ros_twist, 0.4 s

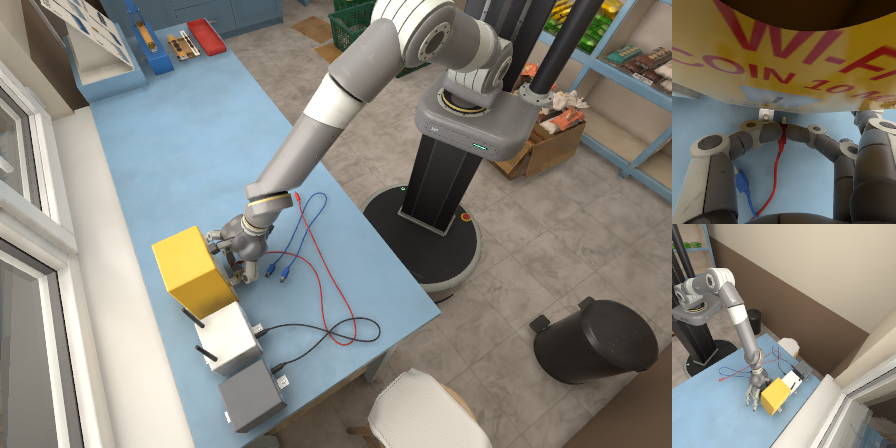R 719 -312 792, 36 -33 -87, -37 -91 19, 4, tips 0 -15 159, 30 95 176, 0 12 160, -30 94 176. Camera 896 117 1561, -46 -29 -84, -53 85 0

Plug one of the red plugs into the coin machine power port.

twist: {linear: {x: 0.031, y: -0.014, z: -0.001}, angular: {x: 0.05, y: 0.11, z: 0.02}}
gripper: {position: 0.000}
thumb: {thumb_x: 0.000, thumb_y: 0.000, thumb_z: 0.000}
index: {index_x: 0.000, index_y: 0.000, index_z: 0.000}
middle: {middle_x: 0.000, middle_y: 0.000, middle_z: 0.000}
ring: {ring_x: 0.000, ring_y: 0.000, ring_z: 0.000}
